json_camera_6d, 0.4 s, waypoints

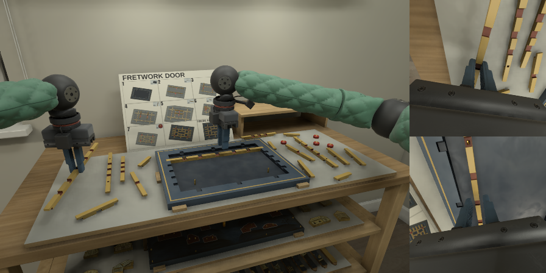R 61 23 838, 0 92 39, 37 36 -85, 22. L -351 86 692, 1 92 39, 100 -4 7, 12. Base. Camera 416, -1 -92 -39
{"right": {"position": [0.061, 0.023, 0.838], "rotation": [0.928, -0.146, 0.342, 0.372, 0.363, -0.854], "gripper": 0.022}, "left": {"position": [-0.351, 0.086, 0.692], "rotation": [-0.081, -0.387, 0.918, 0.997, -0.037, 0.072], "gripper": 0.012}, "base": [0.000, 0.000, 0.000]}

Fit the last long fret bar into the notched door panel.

{"right": {"position": [0.167, 0.016, 0.850], "rotation": [0.678, -0.287, 0.677, 0.735, 0.262, -0.625], "gripper": 0.022}, "left": {"position": [-0.210, 0.078, 0.696], "rotation": [0.343, -0.365, 0.866, 0.939, 0.129, -0.318], "gripper": 0.000}, "base": [0.000, 0.000, 0.001]}
